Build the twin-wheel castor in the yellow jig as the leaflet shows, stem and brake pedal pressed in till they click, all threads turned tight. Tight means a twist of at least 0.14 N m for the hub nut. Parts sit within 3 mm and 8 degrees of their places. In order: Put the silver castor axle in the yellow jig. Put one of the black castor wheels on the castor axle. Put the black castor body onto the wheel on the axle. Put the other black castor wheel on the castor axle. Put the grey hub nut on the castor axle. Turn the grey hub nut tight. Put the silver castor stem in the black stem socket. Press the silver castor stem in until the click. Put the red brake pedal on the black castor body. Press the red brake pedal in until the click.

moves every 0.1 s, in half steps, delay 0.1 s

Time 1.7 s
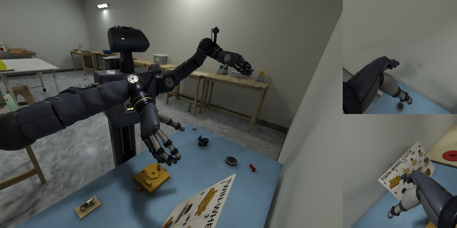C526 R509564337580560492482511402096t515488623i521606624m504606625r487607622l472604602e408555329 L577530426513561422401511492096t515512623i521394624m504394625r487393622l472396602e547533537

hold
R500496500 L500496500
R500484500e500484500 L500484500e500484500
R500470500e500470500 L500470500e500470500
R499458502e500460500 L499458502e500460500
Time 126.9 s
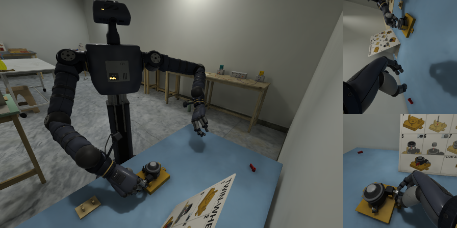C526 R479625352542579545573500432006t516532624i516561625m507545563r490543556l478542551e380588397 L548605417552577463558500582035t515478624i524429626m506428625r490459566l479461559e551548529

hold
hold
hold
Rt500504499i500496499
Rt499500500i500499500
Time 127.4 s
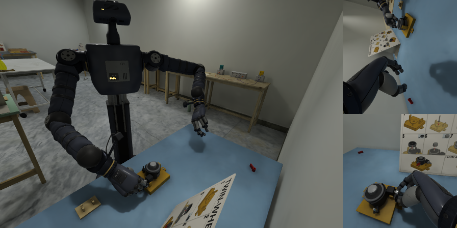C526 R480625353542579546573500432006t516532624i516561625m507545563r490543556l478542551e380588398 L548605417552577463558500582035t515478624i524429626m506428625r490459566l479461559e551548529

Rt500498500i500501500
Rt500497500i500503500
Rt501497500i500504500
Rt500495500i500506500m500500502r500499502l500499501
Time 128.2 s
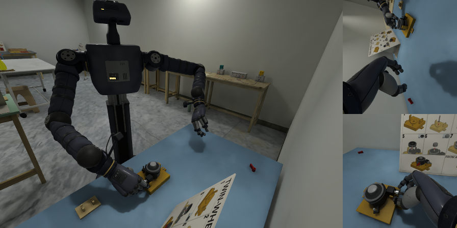C526 R480625353542579546573500432016t515525624i516569626m507542569r490540561l478540555e380588397 L548605417552577463558500582035t515478624i524429626m506428625r490459566l479461559e551548529

Rm500500502r500500502l501499504
Rm500501502r500500502l500500503
Ri499500500r500500502
R496500498r500500502
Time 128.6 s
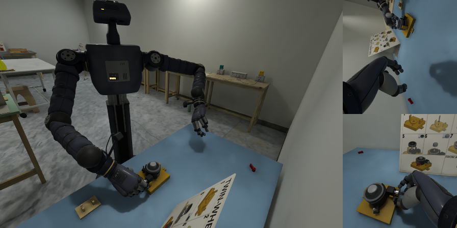C526 R480625353542579546573500432017t515525624i515569626m507543573r490540564l478539559e380588397 L548605417552577463558500582035t515478624i524429626m506428625r490459566l479461559e551548529

R490500490m500500501r500500502
R480500482
R475498479
R470498479
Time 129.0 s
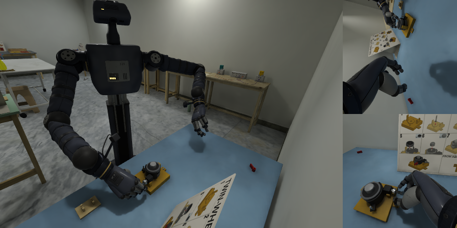C526 R476625350542579546573500432017t515525624i515569626m507543574r490540566l478539560e379588397 L548605417552577463558500582035t515478624i524429626m506428625r490459566l479461559e551548529

R469498486
R472500496
R481500506
R490500510
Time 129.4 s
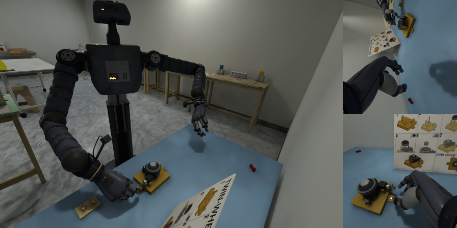C526 R470625348542579545573500432017t515525624i515569626m507543574r490540566l478539560e374588397 L548605417552577463558500582035t515478624i524429626m506428625r490459566l479461559e551548529

R499500511
hold
R500500500
hold
hold
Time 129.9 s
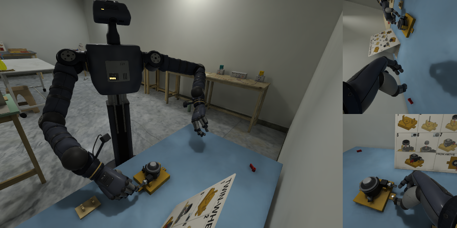C526 R470625350542579546573500432017t515525624i515569626m507543574r490540566l478539560e373589397 L548605417552577463558500582035t515478624i524429626m506428625r490459566l479461559e551548529

R503500504
R503500506
R504500509
R505500507
R507500508
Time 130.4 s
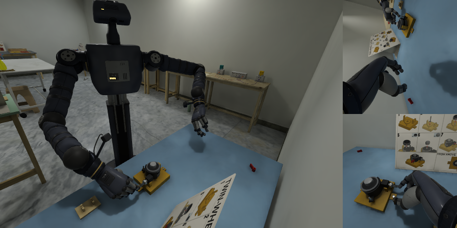C526 R471625351542579545573500432017t515525624i515570626m507543574r490540566l478539560e373590398 L548605417552577463558500582035t515478624i524429626m506428625r490459566l479461559e551548529

R508500511
R508500511
R508500511
R510500515500498500500
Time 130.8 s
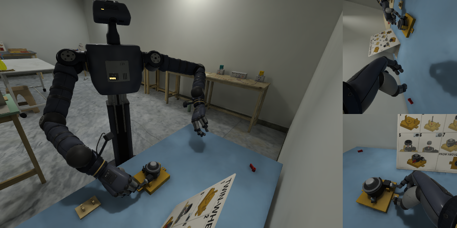C526 R472625352542579545573500432017t515525624i514570626m507543574r490540566l478539560e373590398 L548605416552577463558500582035t515478624i524429626m506428625r490459566l479461559e551548529

R514500517i501499499
R516500520
R517500523
R518500521
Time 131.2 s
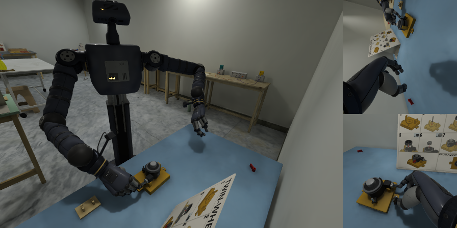C526 R473625353542579544572500431017t515525624i514570625m507543574r490540566l478539560e373590399 L548605416552577463558500582035t515478624i524429626m506428625r490459566l479461559e551548529

R518500521i502498501
Ri502498501
Ri502497501
R515502519
R506502510
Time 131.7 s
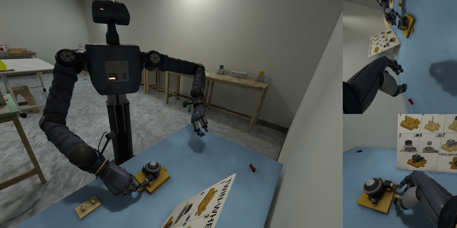C526 R473625353542579544572500431017t515525624i514570625m507543574r490540566l478539560e374590399 L547605416552577463558500582035t515478624i524429626m506428625r490459566l479461559e551548529

R496502498
R487500486
R478500477
R470496472
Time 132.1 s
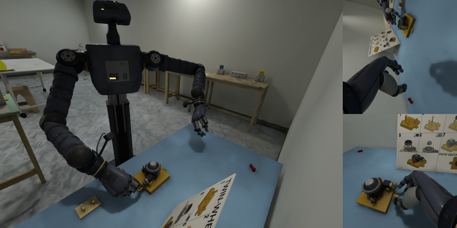C526 R472625351542579546574500432016t515525624i516568626m507543574r490540566l478539560e374589397 L548605417552577463557500582035t515478624i524429626m506428625r490459566l479461559e551548530

R458488473500504500500i499501500 L497500496
R440468488500510500500
R425452507500512500500e410498506
R417442519500514500500
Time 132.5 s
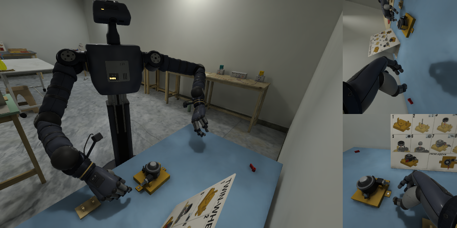C526 R460620347544579543570500429016t515525624i516568626m507543574r490540566l478539560e361589398 L548605416552577463557500582035t515478624i524429626m506428625r490459566l479461559e551548529

R417440523500514500500 L498498504
R416442525501514498500
R416442525503516499500
R415442527502516501500
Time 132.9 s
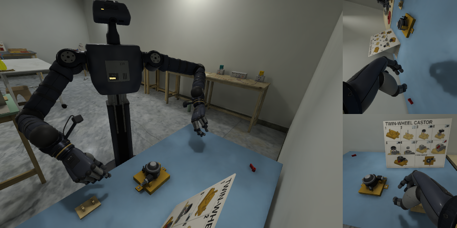C526 R442607352549579538561500421016t515525624i515569626m507543574r490540566l478539560e339586403 L548605416552577463558500582035t515478624i524429626m506428625r490459566l479461559e551548529

R415442527500514500500
R415442527501514498500
R417442528503516499500
R419444527502516501500
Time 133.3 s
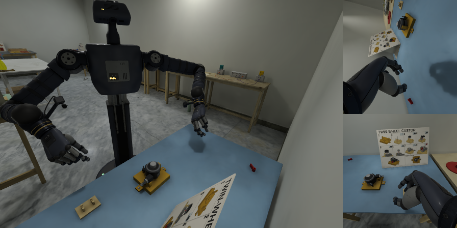C526 R423594358553579531551500414016t515525624i515569626m507543574r490540566l478539560e320577410 L548605416552577463558500582035t515478624i524429626m506428625r490459566l479461559e551548529

R426448524500514500500
R442460519501510498500
R461472513502506501500
R481486506
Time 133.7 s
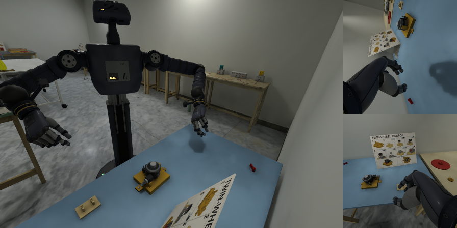C526 R409584363556579526542500409016t515525624i515569626m507543574r490540566l478539560e306564418 L548605417552577463558500582035t515478624i524429626m506428625r490459566l479461559e551548529

R496496500500500500500
hold
hold
B500500501
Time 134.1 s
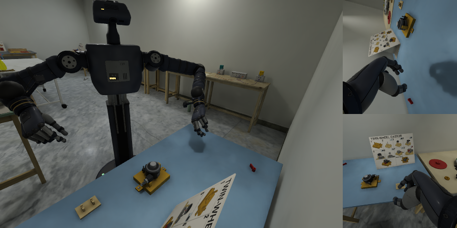C526 R408583364556579526542500409016t515525624i515569626m507543574r490540566l478539560e305563418 L548605416552577463558500582035t515478624i524429626m506428625r490459566l479461559e551548529

B500500508
B500500521
L502500501 B500500536
B500500548
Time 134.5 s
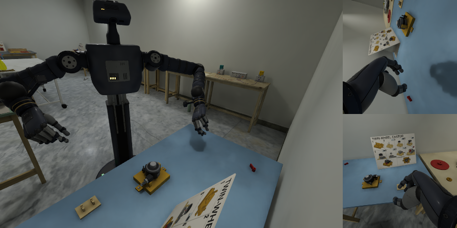C526 R413583363555579528546500411016t515525624i515569626m507543574r490540566l478539560e310563412 L551605422554577465554500584035t515478624i524429626m506428625r490459566l479461559e549548537

R504500502 L503500504500498500500 B500500559
B500500566
L501500503 B500500570
R500498500 B500500571
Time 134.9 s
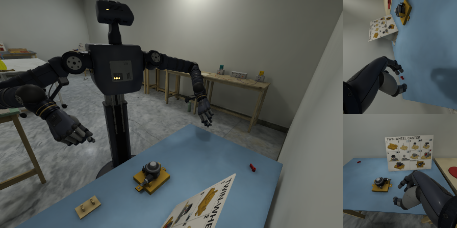C526 R439583366549579538562500421016t515525624i515569626m507543574r490540566l478539560e329564393 L563605449560577476537500593035t515478624i524429626m506428625r490459566l479461559e538548563

B500500568
B501500562
B501500554
B500500543
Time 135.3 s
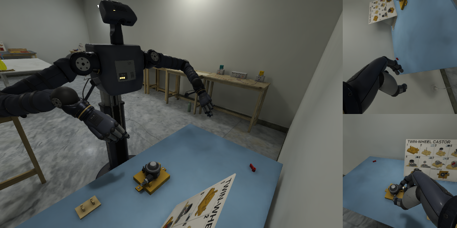C526 R465583373540579547576500435016t515525624i515569626m507543574r490540566l478539560e352564378 L570605480563577489517500598035t515478624i524429626m506428625r490459566l479461559e523548586

L499500497 B500500530
R496500500 B500500515
L498498495 B505500504
B516500499
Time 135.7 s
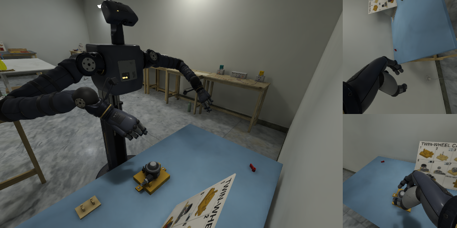C526 R474583378536579549581500441016t515525624i515569626m507543574r490540566l478539560e359563375 L571605493564577494509500600035t515478624i524429626m506428625r490459566l479461559e519548591

R503502495 B531500500
B544500502
B552500503
L505504498500502500500 B555500503
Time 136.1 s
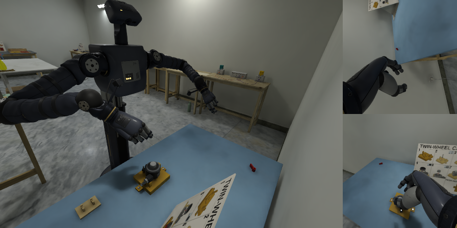C526 R485583368537579549581500441016t515525624i515569626m507543574r490540566l478539560e372563364 L583605482564577493510500599035t515478624i524429626m506428625r490459566l479461559e534548580

B554500502
L496498503500500500500 B548500501
B537500501
B522500501
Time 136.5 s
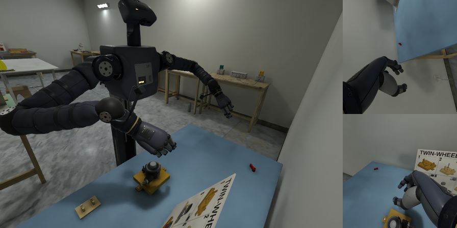C526 R505583355536579550581500441016t515525624i515569626m507543574r490540566l478539560e390563352 L601605469564577493510500599035t515478624i524429626m506428625r490459566l479461559e550548568

B508500499
B501500488
B499500472
R496500498 L499498497 B499500456
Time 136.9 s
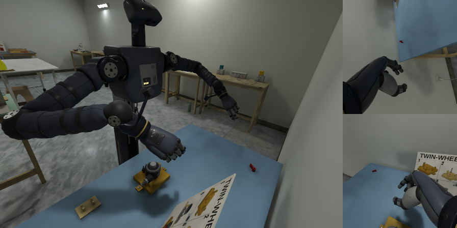C526 R505582352537579549580500440016t515525624i515569626m507543574r490540566l478539560e388563353 L604605465564577492512500599035t515478624i524429626m506428625r490459566l479461559e555548564

R499504493 L502502492 B500500444
B500500435
B500500432
L497498501 B500500432
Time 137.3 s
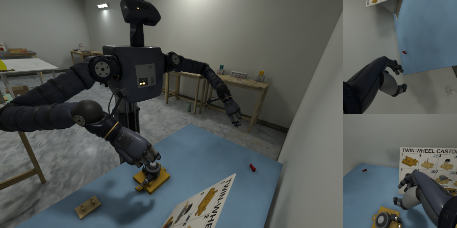C526 R483583343545579542568500427016t515525624i515569626m507543574r490540566l478539560e366563366 L600605437561577481529500596035t515478624i524429626m506428625r490459566l479461559e570548542

B500500436
B499500443
L502500501 B499500455
B500500469
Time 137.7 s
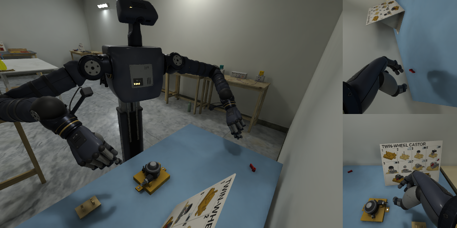C526 R458583339552579533553500415016t515525624i515569626m507543574r490540566l478539560e348563382 L590605409557577470546500589035t515478624i524429626m506428625r490459566l479461559e580549520

B500500485
R504500500 L503500504
hold
hold
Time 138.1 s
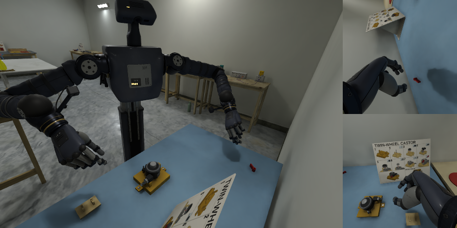C526 R452583339553579530550500413016t515525624i515569626m507543574r490540566l478539560e346563385 L588605404556577468550500587035t515478624i524429626m506428625r490459566l479461559e581548516

R499500502 L500500500
hold
hold
hold
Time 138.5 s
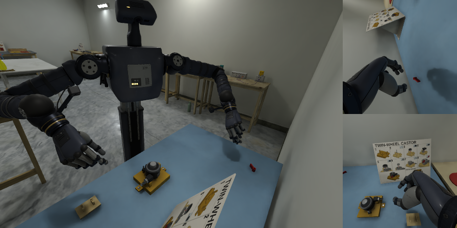C526 R452583339553579530550500413016t515525624i515569626m507543574r490540566l478539560e346563385 L588605404556577468550500587035t515478624i524429626m506428625r490459566l479461559e581548517

R500502500 L500502500
R500512500e500512500 L500512500e500512500
R500528500e500530500 L500528500e500530500
R500542500e500542500 L500544500e500542500
R500550500e499546502 L500550500e500546500
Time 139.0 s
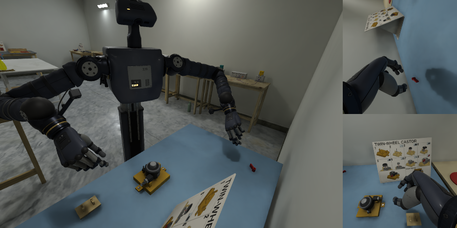C526 R452587339553579530550500413016t515525624i515569626m507543574r490540566l478539560e346569385 L588609404556577468550500587035t515478624i524429626m506428625r490459566l479461559e581554517

R500552500e501546503 L500552500e500548500
R500544500e500542500 L500544500e500542500
R500534500e501538498 L500534500e500538500
R500522500e500532496 L500522500e501530503
